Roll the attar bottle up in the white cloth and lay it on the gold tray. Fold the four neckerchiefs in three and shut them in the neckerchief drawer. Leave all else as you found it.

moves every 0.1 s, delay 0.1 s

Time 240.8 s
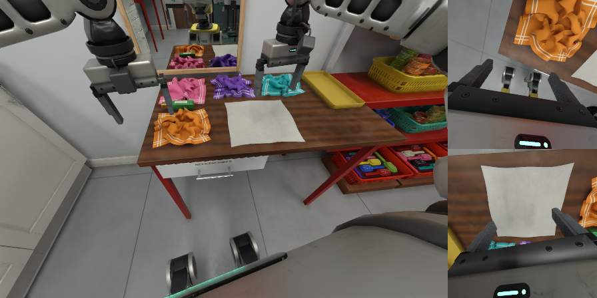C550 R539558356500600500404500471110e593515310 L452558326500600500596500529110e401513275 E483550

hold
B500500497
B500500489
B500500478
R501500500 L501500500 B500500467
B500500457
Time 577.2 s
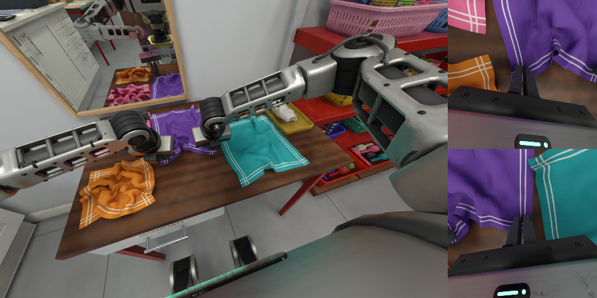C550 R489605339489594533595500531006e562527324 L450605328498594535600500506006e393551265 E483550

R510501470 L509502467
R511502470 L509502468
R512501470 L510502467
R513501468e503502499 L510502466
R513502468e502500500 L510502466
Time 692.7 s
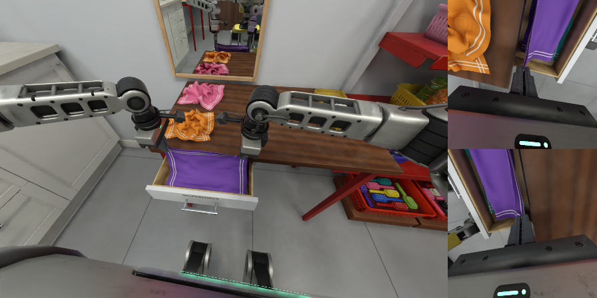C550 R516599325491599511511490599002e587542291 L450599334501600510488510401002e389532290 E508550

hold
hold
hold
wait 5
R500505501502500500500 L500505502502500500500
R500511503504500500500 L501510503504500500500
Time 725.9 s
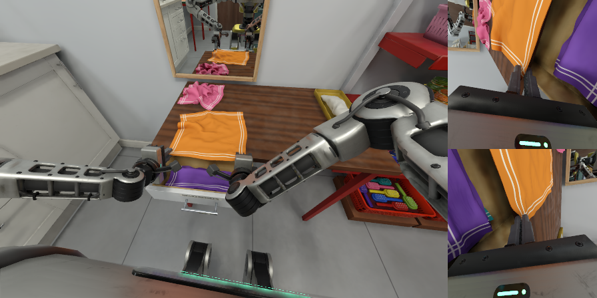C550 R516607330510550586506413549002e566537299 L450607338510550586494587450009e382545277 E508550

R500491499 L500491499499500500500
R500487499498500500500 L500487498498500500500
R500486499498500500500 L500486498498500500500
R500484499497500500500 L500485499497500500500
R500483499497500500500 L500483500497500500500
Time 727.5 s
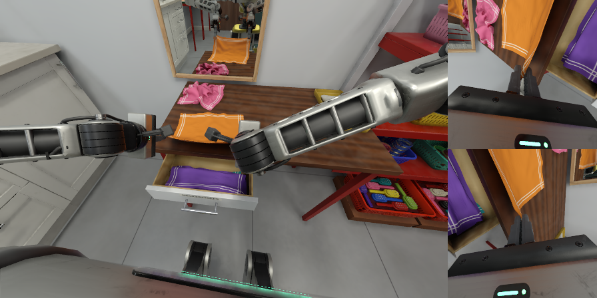C550 R516585331508567574508426566002e577518296 L450585338509567574492574433009e379534275 E508550

R500498500499500500500 L500498500
R501489500496500500500 L500489500497500501500
R501479499493500500500 L500479500494500501500
R501472499491500501500 L500472500492500501500
R500469499490500501500 L500469499490499501500
R501468499490500501500e507478491 L501467499490500501500e504484508
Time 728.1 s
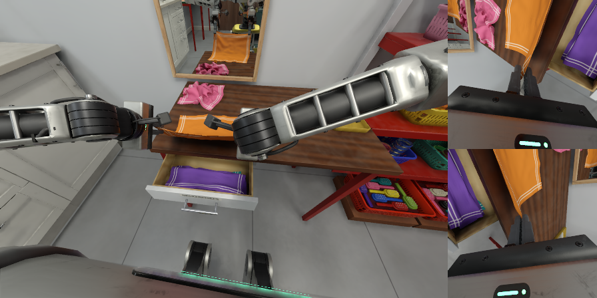C550 R517575330508574567509433574002e581511293 L450575338508574567491568427009e379530276 E508550

R501467498491500501500 L501467498490500501500
R501467498491500501500 L501468497491500501500
R500469497491500501500 L501469496491500501500
R500469495492500501500 L501469495492500501495
R501469494493500501500 L500469494492500501500
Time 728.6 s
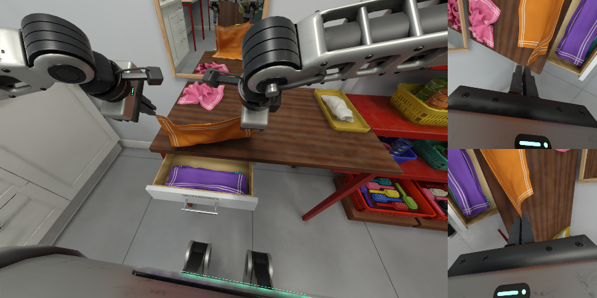C550 R517558329506584553510447584002e584501289 L451558337506584553490554416004e382522280 E508550

R501470493493500501500 L500470493493500501500
R500477494494500500500 L500477494494500501500
R499489496 L500489496
R499498499499500500500
hold
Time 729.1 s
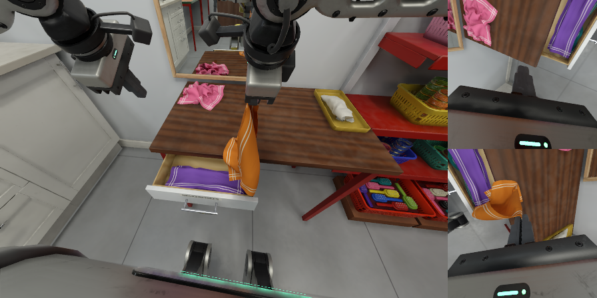C550 R517547326505589545510454588002e585498287 L451547334505589545489545412000e384518283 E508550

R500500500 L500500500
hold
hold
hold
hold
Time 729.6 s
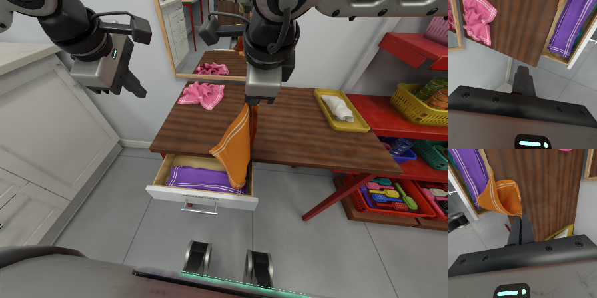C550 R517547326505589545510454588002e585498287 L451547334505589545489545412000e384518283 E508550

hold
hold
hold
hold
hold
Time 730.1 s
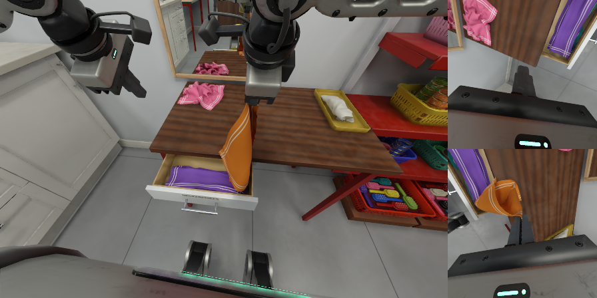C550 R517547326505589545510454588002e585498287 L451547334505589545489545412000e384518283 E508550

hold
hold
hold
hold
hold
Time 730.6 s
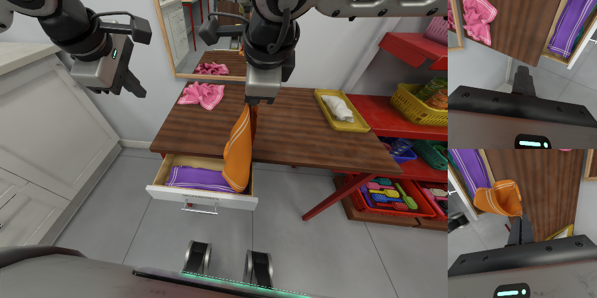C550 R517547326505589545510454588002e585498287 L451547334505589545489545412000e384518283 E508550

hold
hold
hold
hold
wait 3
R501489506504500499500 L500505501499500500500
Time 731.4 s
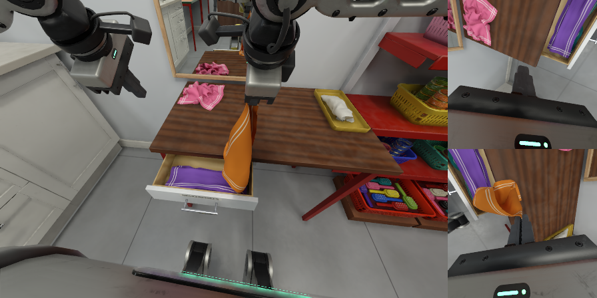C550 R517547326505589545510454588002e585498287 L451547334505589545489545412000e384518283 E508550

R502477512509500499500 L499510501497500500500
R502468515512500499500 L499514501496500500500
R502465517514500498500 L499515502496500501500
R502464520515500498500 L499516502496500501500
R502464521515500498500 L499516502496500500500
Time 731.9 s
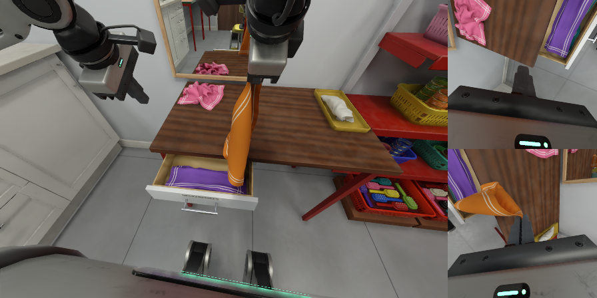C550 R518533333507579561509438578002e584491284 L450553335504592540489540409000e384520284 E508550

R503466522515500499500 L499517501495500500500
R503470523515500499500 L499517501495500501500
R503474526514500499500 L500517500496500501500
R501477528513500498500 L500517500496500500500
R499478530512500498500 L500518500495500500500
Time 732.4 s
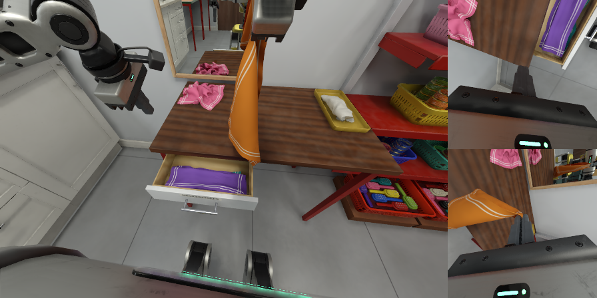C550 R519518344509562578507421561002e584488282 L450561335503594533489533406000e385522285 E508550

R498479533512500499500 L500518500495500501500
R498481535512500499500 L500518500495500501500
R498484535512500499500e489500505 L500517500495500500500
R497487534511500499500 L500516500496500500500
R497490533510500499500 L500513500497500501500
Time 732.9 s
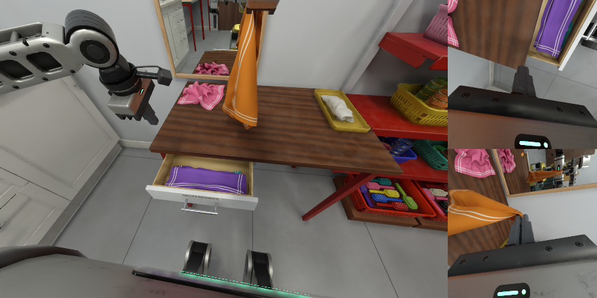C550 R518507362511544589505410543002e579488284 L450571335503597524489524404000e386525287 E508550

R497495533508500499500 L500511500497500501500
R497498532507500499500 L500509500498500500500
R497500532507500499500 L500508500498500500500
R497500532507500499500 L500508500
R497500532506500500500 L500507500499500500500
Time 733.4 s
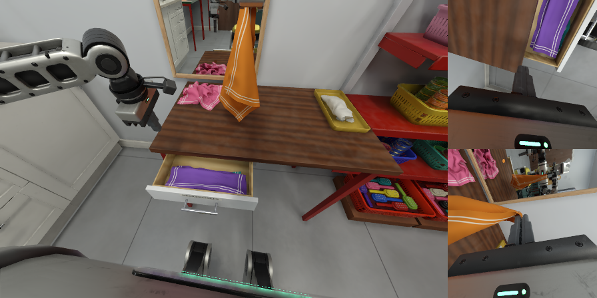C550 R517505380512530595503405530002e571492289 L450577335502598519488520403000e387527288 E508550

R496500529505499500500 L500506500499500500500
R497500525504499499500 L500505500
R498500521504500499500 L500504500
R498500512
L500500500499500500500
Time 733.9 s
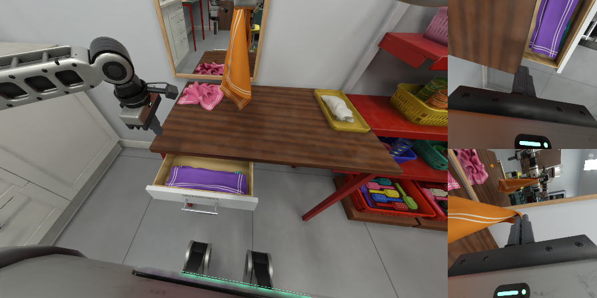C550 R515505395511522597502402522002e563498293 L450580335502598518488518402000e387528288 E508550

hold
hold
hold
L500500500
hold
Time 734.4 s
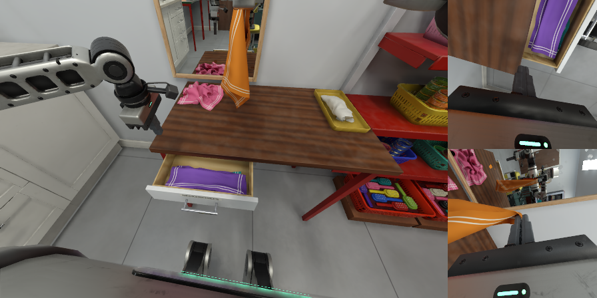C550 R515505395512521597502402521002e562498294 L450580335502599517488517402000e387528289 E508550

hold
hold
hold
hold
hold
